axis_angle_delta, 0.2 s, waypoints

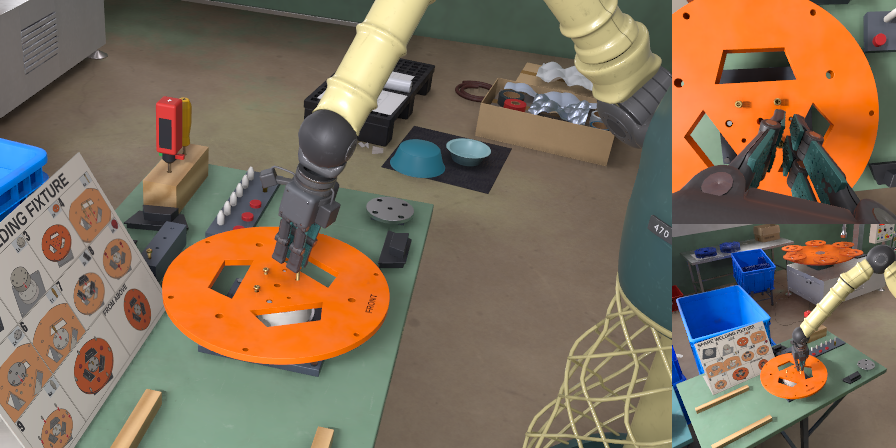R 755 -256 132, 11 -18 -98, -87 -50 -1, 10. Base. Camera 1308 813 911, -44 -74 -51, -88 46 9

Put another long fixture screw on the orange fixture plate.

position: 0.1 0.1 -0.5; rotation: 0.13 -0.68 0.72 0.1; gripper: 0.0
base: 0.0 0.0 0.0
